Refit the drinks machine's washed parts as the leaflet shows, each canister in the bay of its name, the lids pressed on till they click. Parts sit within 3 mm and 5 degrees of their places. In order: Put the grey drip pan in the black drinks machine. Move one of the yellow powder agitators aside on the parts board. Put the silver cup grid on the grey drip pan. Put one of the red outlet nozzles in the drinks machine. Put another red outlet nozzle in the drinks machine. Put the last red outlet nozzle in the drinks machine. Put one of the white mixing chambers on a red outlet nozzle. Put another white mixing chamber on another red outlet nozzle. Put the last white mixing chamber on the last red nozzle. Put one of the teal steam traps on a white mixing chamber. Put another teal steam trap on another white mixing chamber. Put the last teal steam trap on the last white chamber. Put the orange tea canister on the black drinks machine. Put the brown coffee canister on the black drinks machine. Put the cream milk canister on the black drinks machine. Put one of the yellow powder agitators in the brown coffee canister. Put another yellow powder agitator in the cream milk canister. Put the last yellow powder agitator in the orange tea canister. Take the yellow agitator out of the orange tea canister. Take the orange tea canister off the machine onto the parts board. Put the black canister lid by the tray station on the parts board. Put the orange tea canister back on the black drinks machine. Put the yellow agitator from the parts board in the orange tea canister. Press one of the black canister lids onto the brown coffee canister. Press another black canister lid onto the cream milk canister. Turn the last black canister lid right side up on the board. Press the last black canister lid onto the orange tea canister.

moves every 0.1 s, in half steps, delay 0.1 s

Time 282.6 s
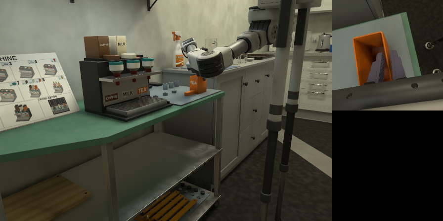C516 R548555600535582545579500439015e539523487

R502438499500502500500
R508422498507506496500
R517424497515508487505
R521430497522512481500
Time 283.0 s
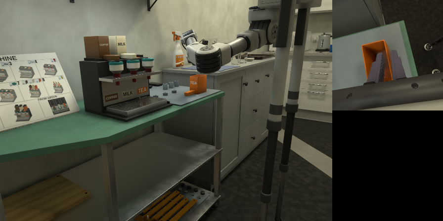C516 R549543600538580546577500437015e538519487

R526436497524514477500
R528440496524516477500
R528444493524516477500
R527448492523516476500
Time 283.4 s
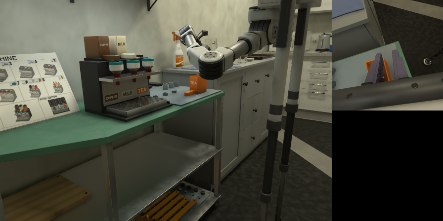C516 R554530600554565554571500429020e540524486

R529450491524516473500
R529452491523514471500
R530458488521514472500
R530462488519514473500
